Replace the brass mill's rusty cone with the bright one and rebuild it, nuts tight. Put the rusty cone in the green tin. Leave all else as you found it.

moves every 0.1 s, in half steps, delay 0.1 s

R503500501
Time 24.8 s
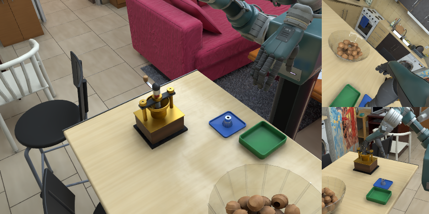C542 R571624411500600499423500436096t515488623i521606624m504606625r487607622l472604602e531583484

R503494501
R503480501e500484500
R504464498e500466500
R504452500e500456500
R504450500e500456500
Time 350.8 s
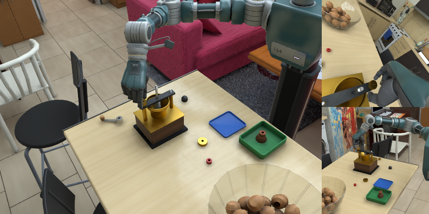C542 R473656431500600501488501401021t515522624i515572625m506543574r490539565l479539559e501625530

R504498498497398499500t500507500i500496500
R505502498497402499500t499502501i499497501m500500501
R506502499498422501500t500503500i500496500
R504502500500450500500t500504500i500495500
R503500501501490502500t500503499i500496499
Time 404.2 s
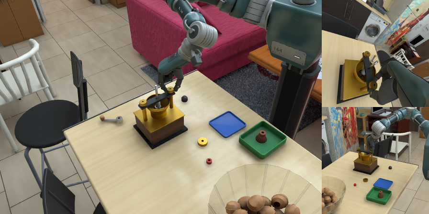C542 R497657446500600499402500518009t515530624i516564625m507544564r490541557l478541552e504596524

R503496501503598501500t501511497i501487496e523452413
R504496500501576502500t500503499i500496499m500500501
R504496500501546502500t500499500i500501500r500499501l500499501e511484465
R503496501500506500500i501501500
R504494500500470500500t500499500i501502500
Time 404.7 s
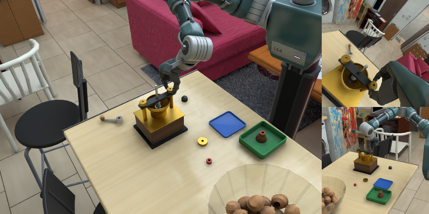C542 R497657446500600500433500575012t515528624i515565626m507544564r490541557l478541552e508587505

R503496501499434498500t500498500i500502500e498496545
R502498499499408498500t500494500i500506500m500499502r500500502l501500501
R503498501500396500500m500499505
R503498501500394500500m500500506r500501504l501499505e497518600
R502498499500392500500t500498500m499500506r500500504
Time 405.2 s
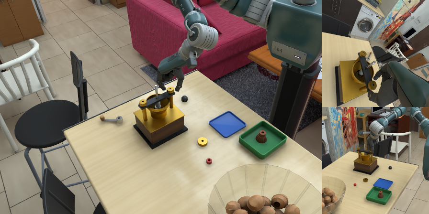C542 R497656446501600500401500513019t515523624i516571626m507543568r490541559l478540553e507587519

R504500498500392500500t500501500i499498499m499500505e503540606
R504500500499394498500r500500502l500500502
R503500501499398498500t500502500i499497500r500500504l500500503
R503502501499404498500t500504500i500492500e510540568
R504502498497412499500i500496500
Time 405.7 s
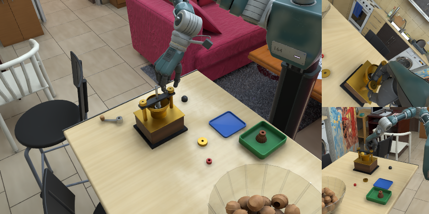C542 R497656446500600501432501426018t515524624i515570625m506543574r490541565l479539559e509597544

R503500497497426499500t500504500i500495500
R502502499499444498500t500503500i500500499
R503502501500476500500t500503500i500499500
R503500501500512500500i501496499r500500499l500500499
R504500500500544500500t500506498i501491498m500500498r500500497l500500498
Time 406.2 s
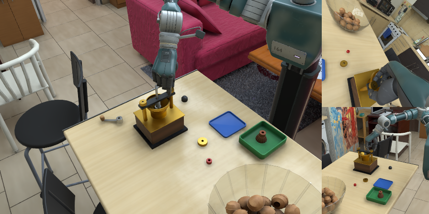C542 R497657446500600500472500404012t516528624i515567625m506543574r490541566l479539560e509602551

R504500498500568500500m500500497l501500497e491508484
R503500501501584502500i501491498m500500497r500500497
R501500502501598502500t501505499m500500497r500500497l501501497
R503498501501606502500t501507499i501490498m500500497r500500497
R503498501501608502500t501504499i500493498m500500497r500500497l500500498e485462404
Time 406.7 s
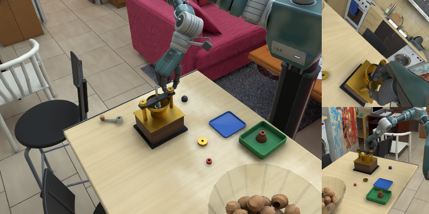C542 R497657446501600500417501445009t515530623i516564625m506543570r490541562l479540556e507601544

R503498501501608502500t501506499i500491498m500500497r500500497l500500498e492458394
R503498501501608502500t501504499i501493498m500500497l500500498e499458391
R504498500501608502500t501505499i501493498m500500497r500501497l500501498
R504498500501606502500m500501498l500501498e510476404
R504498500501596502500t500504499i500496499r500500499l500500499e516474418
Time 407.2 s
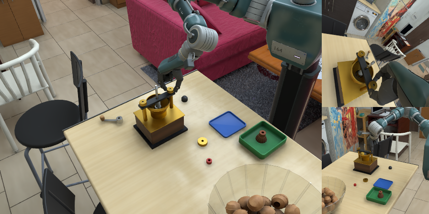C542 R497657446501600500408501539010t516529624i516564625m506543565r490541558l479541553e505591518

R504496500501574502500t500501500i500499500m500500501r500499501l500499501
R503496501501542502500t500499500i500501500e509488467
R503496501500502500500t500498500i500501500r500500501
R503496501500466500500t501498500i500502500
R503496501499432498500t500497500i500503500e497494547
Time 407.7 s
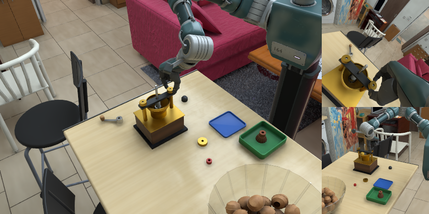C542 R497656446500600500429500570012t515528624i516566625m506544566r490540558l478540553e508586505

R502498499499408498500t500495500i500505500m500500502r500500502l501500502
R503498501500396500500m500500505l501499504
R503500501500392500500t500497500i500503500m500500506e497522600
R504498498500392500500m500500505r500500502l500499504
R504498498500392500500t500502500i500498500m500500504r500500505l500500503e504540608
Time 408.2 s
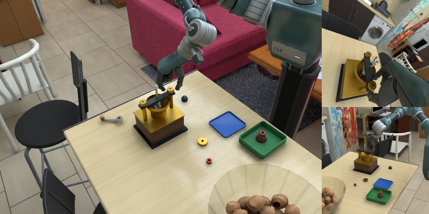C542 R497656446501600501400501491020t515523624i516571625m506543571r491540561l479539557e507588525

R504500500499394498500t500506499i500494499m500500501r499500503l500500501
R503500501499398498500t500502500i500497500m500500502r499500503l500500501
R502502499497406499500t499503500i499496500e511540565
R504502498497412499500
R504500498499426498500t500502501i500496500
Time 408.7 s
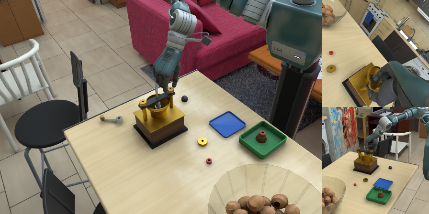C542 R497656446500600501446500416014t515526624i515567625m506543574r490540565l478539559e509598547

R502502499499446498500t500503501i500499500
R502502499497480499500
R503500501498516501500t500502499i500497499
R504500500501548502500t501508498i501491498m500500498r500500499l501500499e497498493
R504500498503570501500t502514496i502484496m500500497r500500497l501500497e488506479
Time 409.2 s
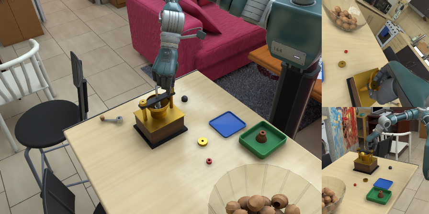C542 R497657446500600500465500407012t514528624i515566625m506543574r490540566l478539560e510602551

R503500501500586500500t502516495i502482494m500500497
R503498501500598500500t502516495m500500497r500500497l501500497
R503498501501606502500i503482494m500500497r500500497l501501497
R503498501501608502500t501514496i503484495m500500497e486458401
R503498501501608502500t500511497i502487496m500500497r500501497l500500498e492456394
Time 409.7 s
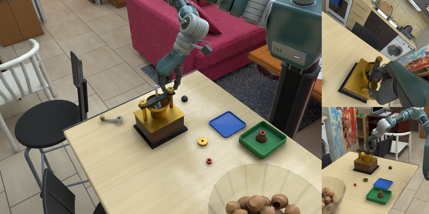C542 R497657446501600500407501464009t516530624i515565625m506543569r490540561l479539555e506599539

R503498501501610502500t500507498i501491498m500500497r500501497l500500498e499458391
R503498501501608502500t499506498m500500497l500500498
R503498501501606502500i501492498m500500497r500501498l500501498e510476406
R503498501501594502500t500505499i500495499m500500499r500501499l500501500e515474421
R505496502501570502500t501501500i500499500m500500501r500500501l500500501
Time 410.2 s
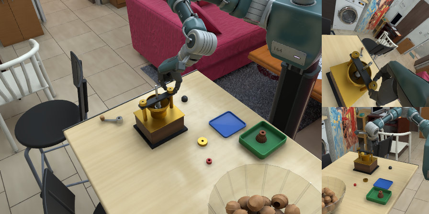C542 R496657446500600500418500557011t515528624i516564625m506543565r490541557l478540552e506590512

R505496502500544500500t501500500i500501500m500500502e509488467
R503498501500520500500t501499500i500502500
Rt500499500i500503500
Rt500498500i500503500
Rt500497500
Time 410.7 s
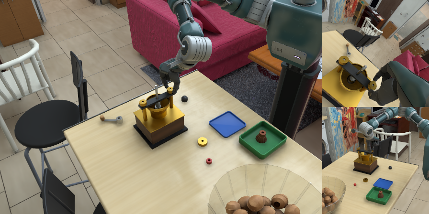C542 R497657446500600500436500577014t515527624i515567626m507543567r490541559l478540553e509586504

Ri500502500m500500501
Rt500498500m500500504r500499503l501499502
R504500498m500500505r500498503l501499504
Rm500500505r500498503
Rm500500502r500500502l500500503
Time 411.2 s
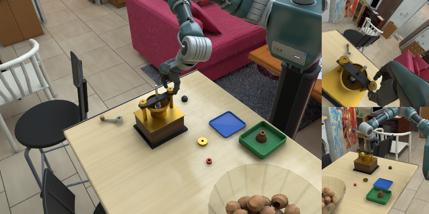C542 R497657446500600500436500577018t515524624i516570626m507543571r490539561l479539556e508586504

Rm500500502r500500502l500500503
Rm500500502r500500502l500500502
Rt500498500i500501500r500500502
R502498499500488500500i500502500
R502496499500472500500r500501501
R502494499500444500500r500501501
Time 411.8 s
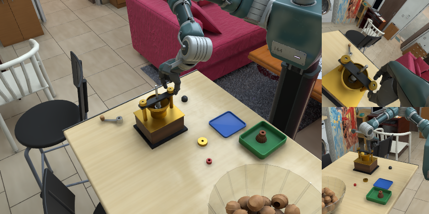C542 R496657446500600500431500573020t515522624i516571626m507543574r490539565l479539559e508586505

R503496501500414500500e497496563
R503498501500398500500
R504498500500394500500
R504500500499392498500e499528606
R503500501499392498500
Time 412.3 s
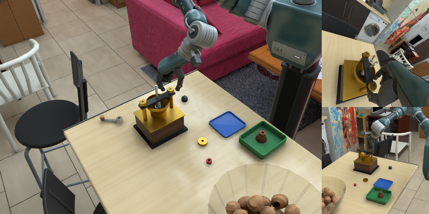C542 R497656445500600500400500500021t515522624i516572626m507543574r490540566l479539559e507587522

R503498501500394500500
R502500499500396500500t500501500i499498500e509546590
R504502498499402498500t500504499i500496499
R504500498499408498500t500501500i500499500
R502502499499420498500
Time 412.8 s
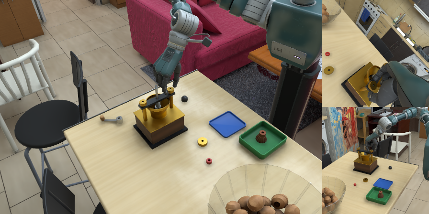C542 R497656446500600501441501419017t515524624i515570625m507543574r490540566l479539559e509598546

R502502499497438499500i500501500e502520519
R502502499497460499500
R504500500499480498500
R504500500
R503500501500500500500
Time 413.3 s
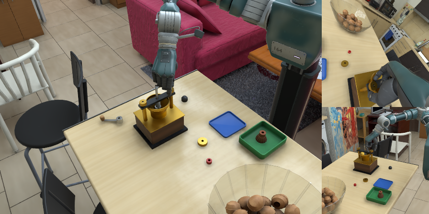C542 R497657445500600500478500402019t515523624i515570625m507543574r490540566l479539559e509602550

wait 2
R504500498
Rt500502500i499499500
R504500498500502500500t500503500i500498500
R504500500500504500500t501510498i501491498m500500498r500500499l500500499
Rt500503500i500497500m500501500r500500501l500500501
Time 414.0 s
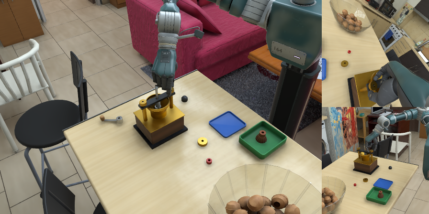C542 R497657445500600500477500403016t515525624i515569625m507543574r490540566l479539559e509603551

Rt500503501i500497501
Rt500501500i500500501r500500501l500500501
Rt501513496i502488496m500500498r500500498l500501498
Rt502523491i503478491m500500497r500500497l501500497
Rt503526490i504476490m500500497l501501497
R504498498501504502500t503528490i504475490m500500497r500500497l501501497
R504498498501512502500m500500497r500500497
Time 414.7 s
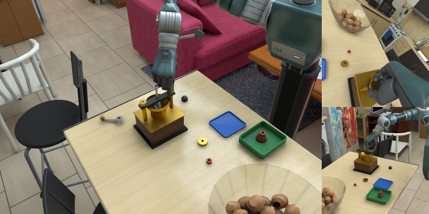C542 R497657446500600500476500403008t515530623i516563624m507544571r490540564l479539557e509603551

R505498498500520500500t504527489m500500497l500500498
R504498498500528500500t506528489m500500497r500500497l500500498
R504498498500540500500
R504498498501550502500t509527489m500500497r500500497l500501498e499478487
R502498499501554502500
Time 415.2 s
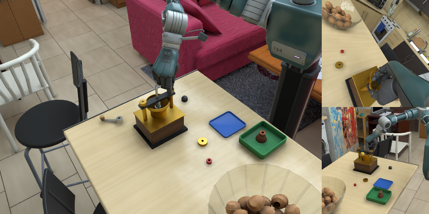C542 R497657446500600500456500410007t511531623i521562625m507544567r491540559l479540554e509601550

R502498499501556502500t511527489m500500497r499501498l500501498
R502496499498556501500
R504498498498556501500e495474459
R504498498501556502500t511528489i499475489m500501499r500502499
R503496497501556502500
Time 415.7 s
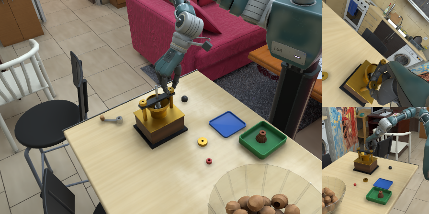C542 R497657446501600499419500442007t513531624i521562625m507544563r490541557l478541552e508595542

R502496499501556502500
R503496501500554500500i504477490r500501499e499476448
R504498498501544502500
R504498500500500500500
hold
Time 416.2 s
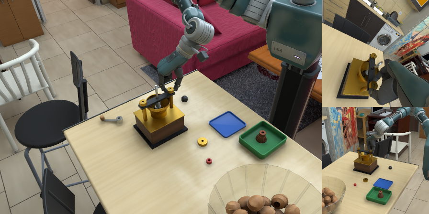C542 R497657445500600500401500485009t516531624i515563625m507545562r490543556l478542551e508589529

hold
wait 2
Rt505526490i504477491
Rt503513496i502488496
Rt501500500i500501500
Rt500499500
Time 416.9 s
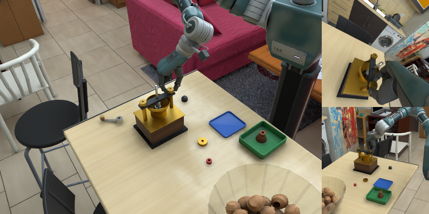C542 R497657446501600500403500477009t517531624i515564625m507545562r490543556l478542551e507590531

Rt501499500i500501500
Rt501498500i500501500
Rt501497500i500503500
Rt500496500i500504500
Rt500496500i500503500m500499502r500499502l500499502
Rt499497500i500501500m500499507r500498504
Rt498499500m500498507r500499503l500498505
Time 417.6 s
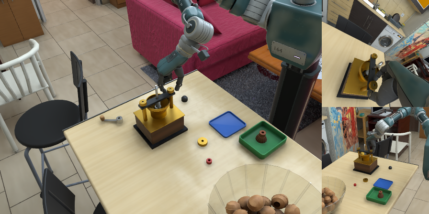C542 R497657446501600500403500478017t517525624i515570625m507545563r490543556l478541552e507590531

R502492499m500499507r500499506l500499503
R504478498t499499500i500501500m500500502
R511472491498502501500t500493500i500507500m500500502r500500504l501500502
R523478479498506501500i500507500m499500502r500500502
R538496461496514500500t500494500m499500503r500500502
